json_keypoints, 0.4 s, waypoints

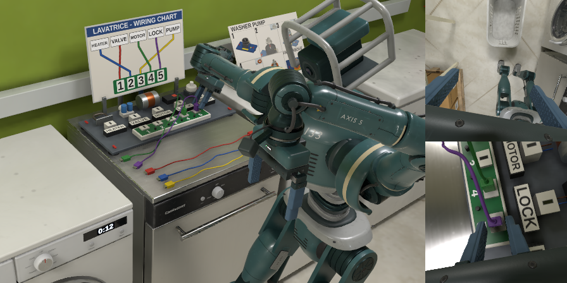R -6 -722 70, 49 9 -87, 17 -99 0, 30. L 418 295 477, 0 0 -100, 0 -100 0, 110. Base. Camera 950 920 1081, -45 -72 -53, -87 49 8
{"right": {"points": [-64.9, -732.7, 173.8, -9.8, -697.6, 70.1, -1.4, -746.7, 69.9]}, "left": {"points": [417.6, 294.5, 596.7, 417.8, 229.5, 476.7, 417.6, 359.5, 476.7]}, "base": [0.0, 0.0, 0.000]}

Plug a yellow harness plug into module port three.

{"right": {"points": [-76.6, -729.2, 223.3, -21.2, -694.1, 119.7, -12.9, -743.2, 119.5]}, "left": {"points": [417.7, 294.8, 596.2, 417.9, 229.8, 476.2, 417.7, 359.8, 476.2]}, "base": [0.0, 0.1, 0.000]}
